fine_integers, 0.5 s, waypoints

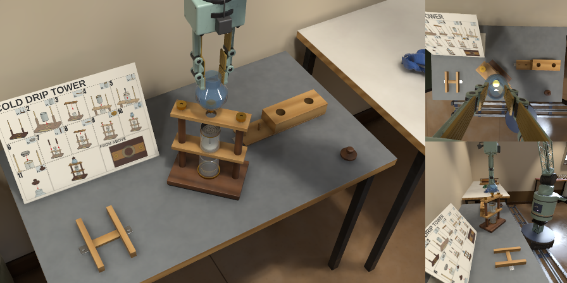R 832 18 397, 0 0 -100, -57 -82 0, 47. Base. Camera 300 893 1275, 35 -58 -74, -84 -54 3
83212,1799,39746,29998,-9322,19,4691,0,0,0

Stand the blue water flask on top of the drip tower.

83194,1797,38505,30005,-9303,-46,3747,-14,-35,-3
